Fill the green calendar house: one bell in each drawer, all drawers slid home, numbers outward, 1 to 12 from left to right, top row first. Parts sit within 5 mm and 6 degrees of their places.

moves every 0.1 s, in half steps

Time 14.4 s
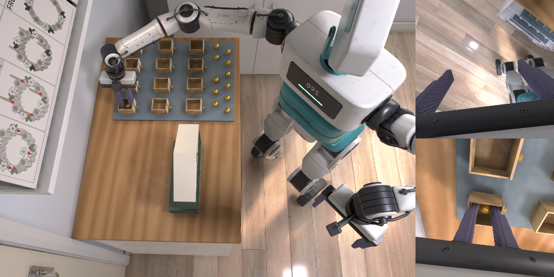C567 R407813417499597477600500497027e476737462 L579740287500600500436500576128e652684298

R504436501
R516430503
R546446507504500499500
R576468512506500500513
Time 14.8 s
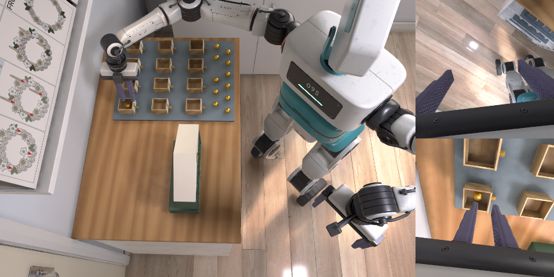C567 R414800418499598479600500497027e478731470 L579741287500600500436500576128e652684298

R593482517506500500500
R599486517507500498500
R604488517507500496500
R604488517507500496500
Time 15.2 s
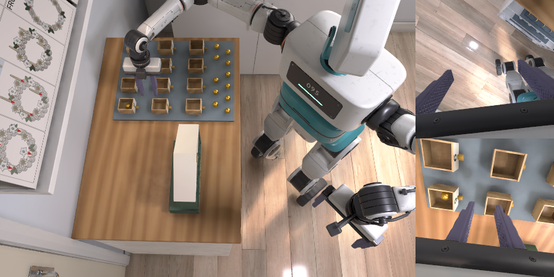C567 R436797422499599485600501497040e486730487 L579740287500600500436500576128e652684298

R604490517507500498500
R605492513507500498500
R606496509509500497500
R607500507509500497500
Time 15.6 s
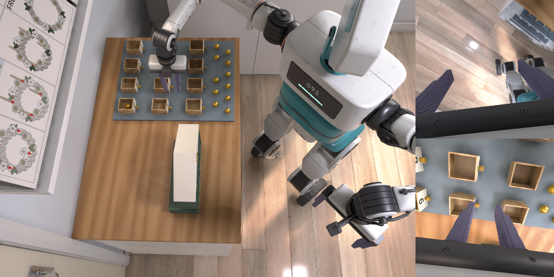C567 R456795425498599490600501497040e494731497 L579740287500600500436500576128e652684298

R606504503507500496500
R606508496507500496500
R603516489507498496500
R601522482507498498500
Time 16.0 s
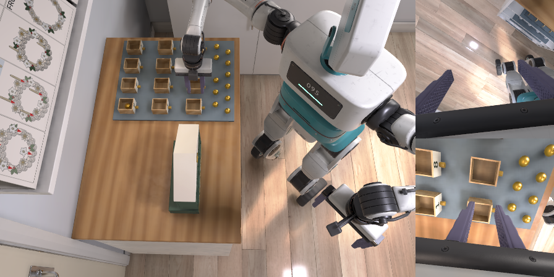C567 R479797424499600496600501497040e496732500 L579740287500600500436500576128e652683298

R595532476507500498500
R583538475507500496500e469492464 Le498500499
R556538481
R528532490
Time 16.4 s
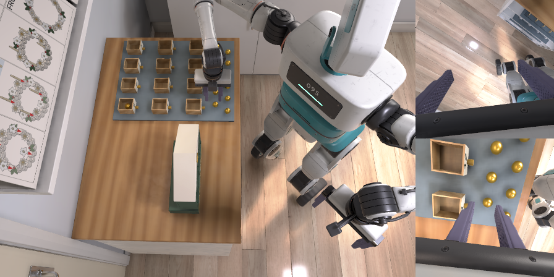C567 R497805419499600501600501497040e491731494 L579741287500600500436500576128e652684298

R513520498
R504506499
hold
hold
R500512500
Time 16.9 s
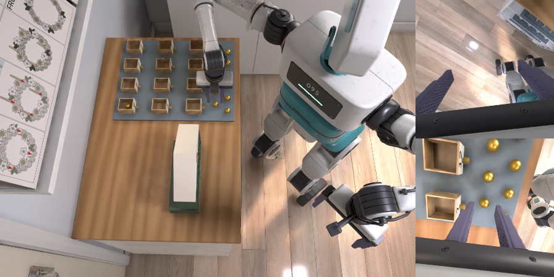C567 R498807419500600500600500497040e490732493 L579740287500600500436500576128e652684298

R500526500
R500534500
R500538500
R500534500
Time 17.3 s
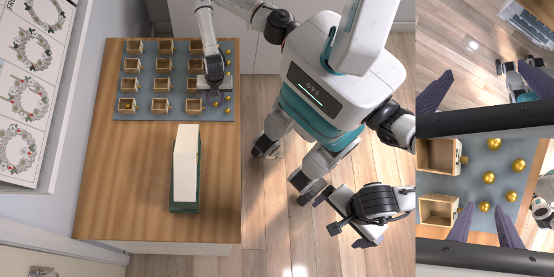C567 R498813419500600500600500497040e489733492 L579740287500600500436500576128e652684298

R500524500
R500512500
hold
R500500500
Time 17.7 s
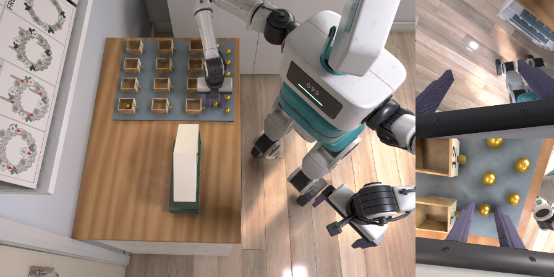C567 R498818419500600500600500497040e489734492 L579740287500600500436500576128e652684298

R500500500500500500460
hold
hold
hold
hold
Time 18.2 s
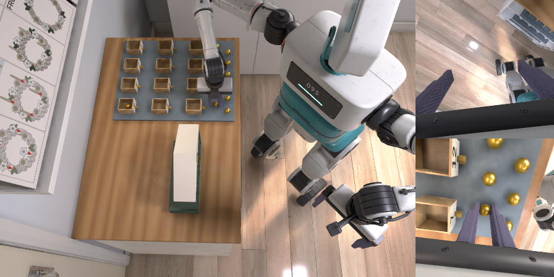C567 R498818419500600500600500497021e489734492 L579740287500600500436500576128e652684298

hold
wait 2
R500480500
R498458499
R496440501
